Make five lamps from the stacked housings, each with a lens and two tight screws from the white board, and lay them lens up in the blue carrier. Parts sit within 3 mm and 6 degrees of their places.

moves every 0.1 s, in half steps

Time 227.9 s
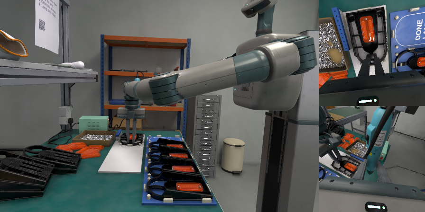C507 R463533544425557468461500592036e564482634 L466574486500600500600500506013e507502411

hold
R504496499502500501500 L502494499
R506496500503502490500 L502474499
R509498498505506481500e470482488 L502448499
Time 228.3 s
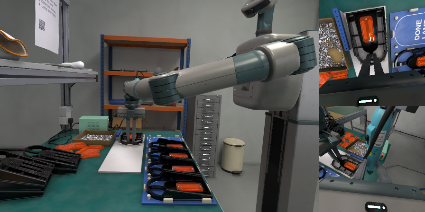C507 R464534545426560469462501592036e564482634 L466573486500600499600500506013e506501411

R512502495509510465500e446472477 L508422502500510500500
R518508495513514452500 L517412507500522500500
R524516496514516442500 L530432519500544500500
R528522497515516438500 L543464526500562500500e495476511
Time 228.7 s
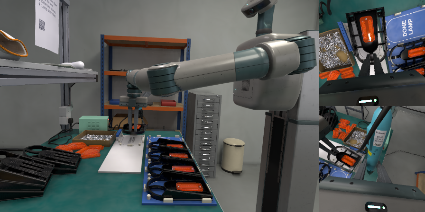C507 R466536544445581479470504595036e553477629 L469560488499600499599501489013e505494410

R531528500515516438500 L549488532501574498500e496484515
R535534501515516436500 L551496532501578498500
R538540504517516436500 L551498534502580499500
R542542507517516436500 L553496535502580501500
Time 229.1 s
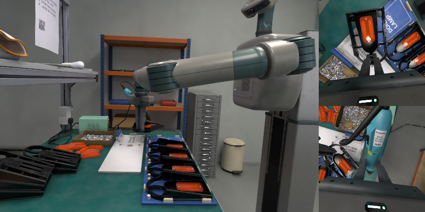C507 R472543545479597491481505598036e539473620 L477560494500600500583500445013e504492412

R547548509517518438500 L553498533502580501500
R549552509515518438500e432510436 L551498532500578500500
R546560500515514436500 L551498532500578500500
R535566487513510435500 L551496534500578500500
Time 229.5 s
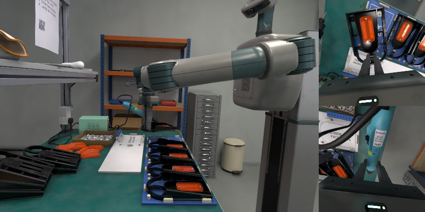C507 R479553546518598500492502600036e527475609 L486560500499600500548500413013e504491416

R522574465511506437500 L551498532502578501500
R510578449508504440500 L548504530502574499500
R504568445505500450500 L537518523502556499500
R504550455504500464500 L525532515501536498500
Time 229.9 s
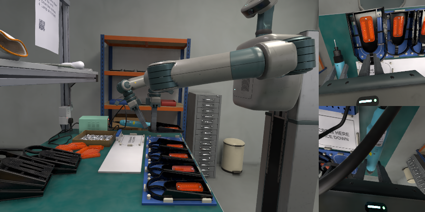C507 R481567538552585503494500600036e512485589 L493562505500600501510501400013e504492419

R505526474501500480500 L514528508
R505510489 L508514502500506500500
hold
hold
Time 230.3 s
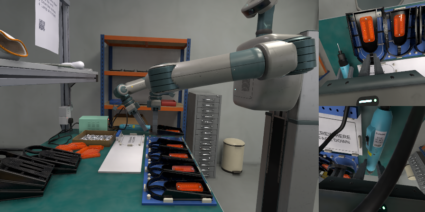C507 R481569536556583503495500600036e510489583 L494565506500600501505501400013e505494421

hold
hold
hold
R502504501501498496500 L501512498
R502514501502498494500 L501526496
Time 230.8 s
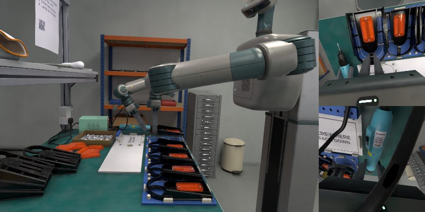C507 R481570536556583503495500600036e510489582 L494565505500600501505501400013e505494421

R502522501502498492500 L501538496498500499500e505516505
R504524501502498492500 L503540497
R504516501 L502536499
L502528499
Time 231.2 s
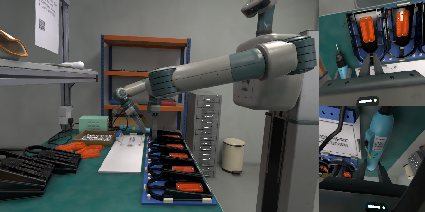C507 R481573536558581503494500600036e509492580 L494572505500600500505500400013e505497421

L502516499
L502508499
hold
hold
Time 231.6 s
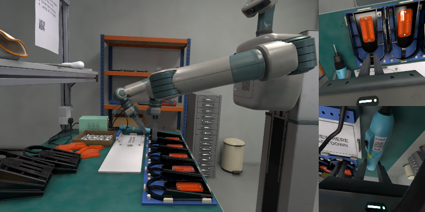C507 R481573536558581503494500600036e509492580 L494575505500600500505500400013e506499421

R502504501503500497500 L501498498
hold
hold
hold
hold
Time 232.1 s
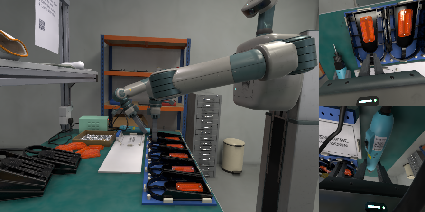C507 R481573536559581504494500600036e509492579 L494575505500600500505500400013e506499421

R504506501501500496514 L501498498500500500518
hold
hold
hold
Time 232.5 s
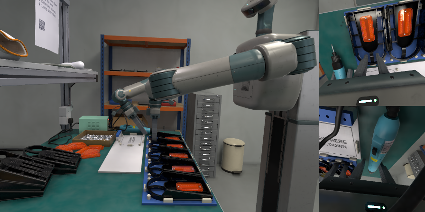C507 R481574537560580504494500600050e509493579 L494575505500600500505500400031e506499421

R505488497 L504488499
R503470497 L502472499
R504450501502500501500 L503448497
R503430505501500504500 L504424493
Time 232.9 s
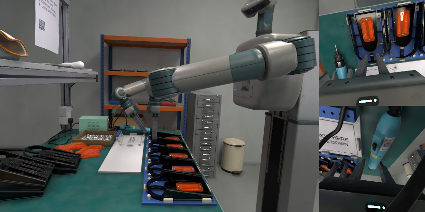C507 R481571537560580504494500600050e509491580 L494571505500600500505500400031e505496421

R509422519500500515500 L508408477
R519418538498500531500 L514400454
R528418559496500545500e569428626 L521402429
R533420571496500553500 L527406414
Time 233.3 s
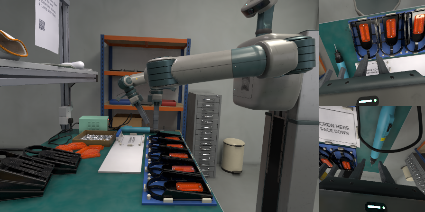C507 R484558542547588504494499600050e515480595 L496555499500600500505500400031e503488414

R532424575496500555500 L527412406
R530428574496500555500 L528418404
R526436565497502549500 L525428414
R522450549498502537500 L521444431e508466440
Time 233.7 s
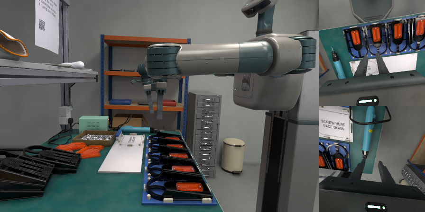C507 R489545555515599502494499600050e535471617 L500540483499600501505501400031e504480398

R514466531498500524500 L514464454e506476462
R507482514 Le503486482
L503494490
R502498501
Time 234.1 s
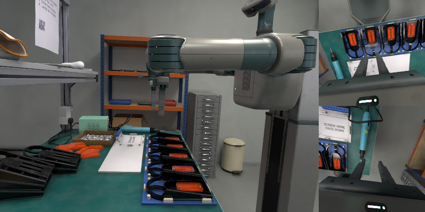C507 R490541559504600501494499600050e543470623 L502536478500600500505500400031e505476393

hold
hold
hold
L502498499
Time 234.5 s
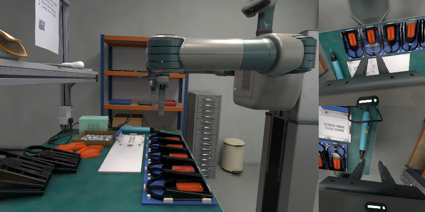C507 R490541560505600501494499600050e543470623 L502536478500600500505500400031e504476393

hold
hold
hold
hold
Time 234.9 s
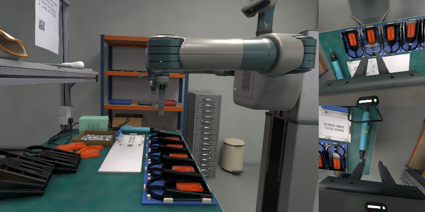C507 R490541560505600501494499600050e543470623 L502536478500600500505500400031e504476393

done
